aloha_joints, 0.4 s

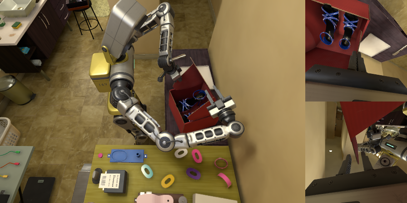R joints 71 48 -49 61 158 -99 78, 482 -231 459, -23 97 0, -86 -21 -47, 31. L joints 120 4 -105 113 88 -81 124, 376 -24 304, 47 11 -88, -28 96 -2, 2. Torso joints 470. Base. Camera 215 -675 1113, -2 53 -85, 100 -6 -5
[2.098, 0.062, -1.841, 1.972, 1.541, -1.415, 2.167, 0.01, 1.238, 0.846, -0.856, 1.059, 2.758, -1.729, 1.365, 0.28, 0.470, 0.000, 0.000, 0.000]

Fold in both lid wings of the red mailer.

[2.094, 0.069, -1.839, 1.970, 1.545, -1.410, 2.160, 0.32, 1.238, 0.848, -0.856, 1.062, 2.759, -1.728, 1.365, 0.05, 0.470, 0.000, 0.000, 0.000]
